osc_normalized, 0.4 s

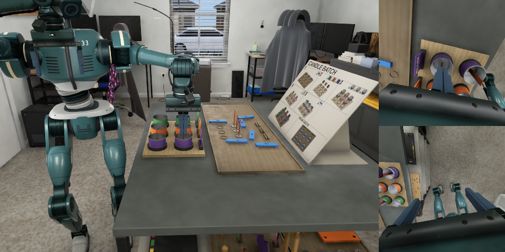R 416 1 275, 0 0 -100, 0 -100 0, 110. L 528 360 75, 0 0 -100, -28 -96 0, 1. Base. Camera 1312 128 430, -88 28 -38, 31 95 0

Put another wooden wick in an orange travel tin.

[0.000, 0.000, 0.000, 0.000, 0.000, 0.000, -1.00, 0.000, 0.000, 0.012, 0.000, 0.000, 0.000, 0.76, 0.000, 0.000, 0.000]
